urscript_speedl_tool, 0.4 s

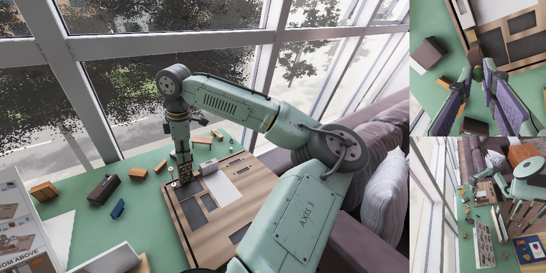R -73 367 385, 0 100 0, 16 0 -99, 15. Base. Head -4 37. Camera 531, 0 60 80, 100 0 0

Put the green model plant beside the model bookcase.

speedl(in_tool([0.000, 0.000, 0.008, 0.00, 0.00, 0.00]), a=5)
rq_move(254)
set_base([0.000, 0.000, 0.000])
set_head([0.00, 0.00])
